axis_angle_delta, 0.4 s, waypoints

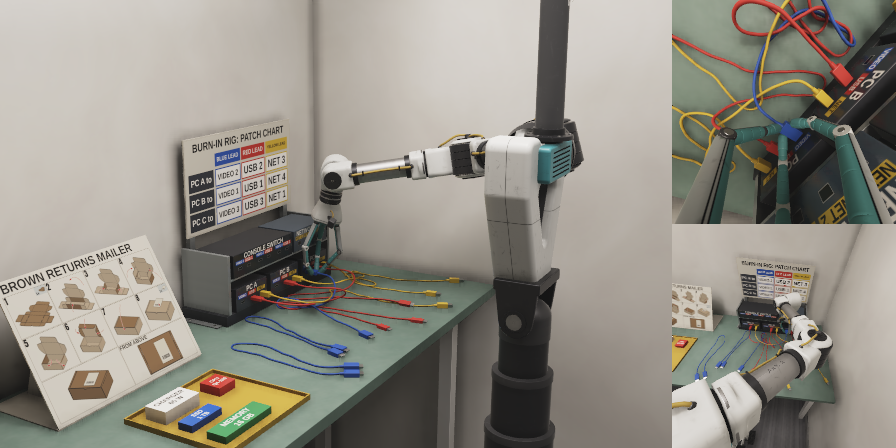R 726 -386 57, 20 2 -98, 96 17 20, 14, tips 0 -10 200, 19 6 201, -10 3 201. Base. Camera -510 1583 781, 50 -83 -25, -86 -51 0

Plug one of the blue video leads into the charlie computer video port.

position: 0.4 0.3 0.2; rotation: 0.18 -0.98 0.01 1.1; gripper: 1.2; thumb: 0.0 2.0 -0.7; index: -3.3 0.2 -0.9; middle: 2.2 0.0 -0.7
